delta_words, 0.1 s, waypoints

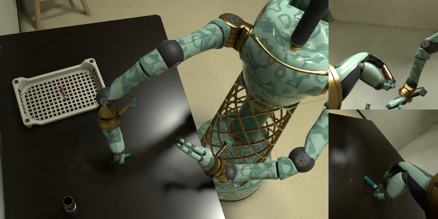R -42 1134 469, 0 100 0, 24 0 -97, 11, tips 15 23 90, 14 56 92, 5 37 62. L 135 1007 455, -86 -17 48, 11 86 50, 49, tips 13 -8 105, 18 -69 105, 4 -70 105. Camera 1172, 8 87 48, 100 -9 0

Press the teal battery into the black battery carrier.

R left 2 down 21 away 1 close 1t500500500i500500500m500500499 L down 1 close 14t502468493i499520496m500512498
